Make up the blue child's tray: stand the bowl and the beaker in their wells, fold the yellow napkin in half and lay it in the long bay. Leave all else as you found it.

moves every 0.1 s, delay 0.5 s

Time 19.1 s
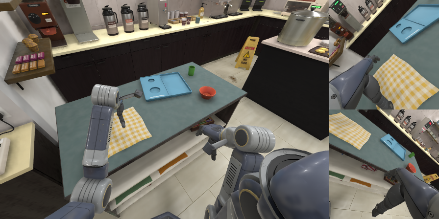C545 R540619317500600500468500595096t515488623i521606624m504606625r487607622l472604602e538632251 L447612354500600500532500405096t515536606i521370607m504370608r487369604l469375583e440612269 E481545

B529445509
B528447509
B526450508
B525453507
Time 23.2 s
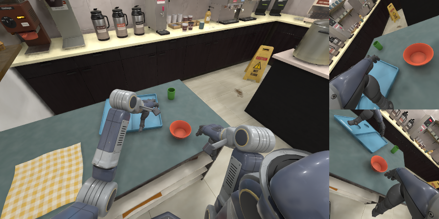C545 R541619317500600500468500595096t515488623i521606624m504606625r487607622l472604602e541632254 L481618352500600500458500409096t515536606i521370607m504370608r487369604l469375583e447612271 E481545

L528504497501518499500
L528504497500517499500
L534509496500512500500
L537514496500506500500
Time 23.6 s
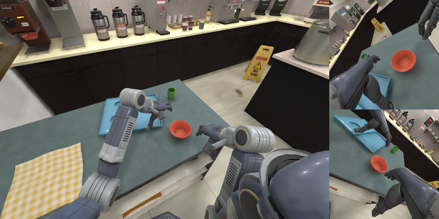C545 R541619317500600500468500595096t515488623i521606624m504606625r487607622l472604602e541632254 L493620351500600500434500425096t515536606i521370607m504370608r487369604l469375583e450610273 E481545

L528517496
L515517497
L505511498
hold
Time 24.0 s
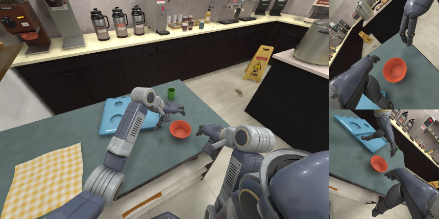C545 R541619317500600500468500595096t515488623i521606624m504606625r487607622l472604602e541632254 L506622350500600500416500446096t515536606i521370607m504370608r487369604l469375583e453606276 E481545

L499499499
hold
hold
hold
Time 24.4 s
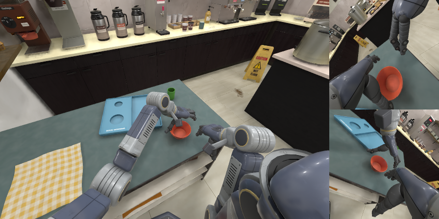C545 R540619317500600500468500595096t515488623i521606624m504606625r487607622l472604602e541632254 L518629349500600499413499450096t515536606i521370607m504370608r487369604l469375583e458605276 E481545

L499499498
L499498498
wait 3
L499508499t500495505i500507505m500505504r500505505l502504505
L499517500
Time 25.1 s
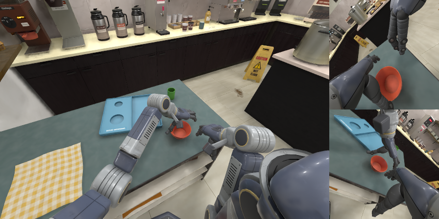C545 R540619317500600500468500595096t515488623i521606624m504606625r487607622l472604602e541632254 L519630348500600500413500450096t515536606i521370607m504370608r487369604l469375583e458605276 E481545

L498520501i500506505m500505504r500505504
L499517501t500497503i500504504m500504504r500506504l501504504
L499510499i500504504m500504504r500505504l501504505
Lt500497502i500506504m500505504r500504504l501504504
